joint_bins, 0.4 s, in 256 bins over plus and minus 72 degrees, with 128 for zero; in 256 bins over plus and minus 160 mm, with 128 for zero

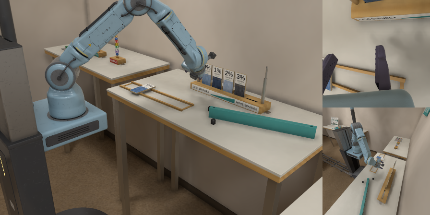R joints 38 43 5 99 57 49 68, 621 -221 117, 60 41 -69, 27 -91 -31, 66. Torso joints 575. Base. Camera -458 -1183 616, 60 68 -41, 75 -66 0

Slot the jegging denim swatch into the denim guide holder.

100 120 112 142 104 121 167 233 128 128 128 128
